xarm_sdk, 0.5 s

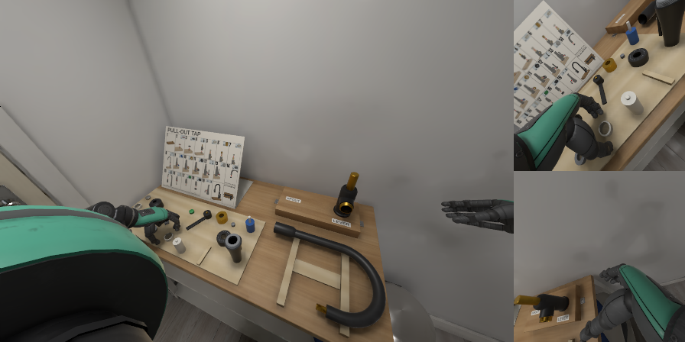R 624 -204 971, -8 86 -50, 91 -15 -40, 96, tips 15 -12 123, 21 106 124, 4 106 125, -13 107 122, -28 104 102. L 236 528 826, 0 0 -100, -99 10 0, 53, tips 15 -12 125, 23 -80 125, 6 -81 126, -10 -40 66, -22 -39 59. Base. Head 32 31. Camera 119 48 1340, 67 46 -59, 53 -84 -5
right.set_servo_cartesian([623.6, -204.3, 971.3, -141.7, -50.3, 49.4])
right.set_gripper_position(850)
right.move_thumb(15.0, -12.0, 123.1)
right.move_index(21.1, 105.6, 124.2)
right.move_middle(4.0, 106.3, 125.3)
right.move_ring(-12.5, 106.7, 121.6)
right.move_little(-28.1, 104.4, 102.2)
left.set_servo_cartesian([236.0, 527.9, 826.1, -180.0, 0.1, -95.9])
left.set_gripper_position(471)
left.move_thumb(15.3, -12.2, 124.8)
left.move_index(23.4, -79.9, 125.3)
left.move_middle(6.5, -80.9, 125.7)
left.move_ring(-10.1, -40.3, 66.0)
left.move_little(-21.6, -38.8, 59.3)
base.move(0.0, 0.0, 0.0)
head.move(32.4, 31.3)

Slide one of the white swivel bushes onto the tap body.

right.move_thumb(14.9, -12.0, 123.1)
left.set_servo_cartesian([235.9, 527.9, 814.2, -179.9, -0.1, -95.6])
left.set_gripper_position(348)
left.move_thumb(15.4, -19.3, 124.2)
left.move_index(23.4, -74.9, 125.3)
left.move_middle(6.5, -75.2, 125.2)
left.move_ring(-10.2, -40.2, 66.1)
left.move_little(-21.3, -38.9, 59.4)
base.move(0.0, 0.1, 0.0)
